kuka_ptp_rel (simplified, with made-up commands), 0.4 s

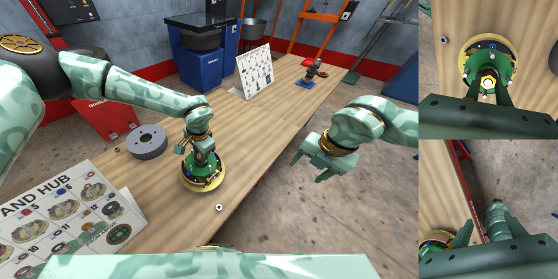R joints 97 74 -99 133 -126 101 74, 337 -302 188, -1 0 -100, -72 -69 0, 68. L joints 108 12 -120 100 -102 72 -167, 424 33 139, 0 0 -100, 75 66 0, 29. Torso joints 371. Base. Head 0 50. Camera 132 0 583, 64 0 -77, 0 -100 0

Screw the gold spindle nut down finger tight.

R: PTP_REL {A1 -0.02, A2 -0.12, A3 -0.01, A4 -0.16, A5 0.03, A6 -0.01, A7 -0.04}
L: PTP_REL {A1 -0.06, A2 0.01, A3 -0.01, A4 -0.14, A5 0.00, A6 0.00, A7 -0.25}
L: GRIP(44.4)
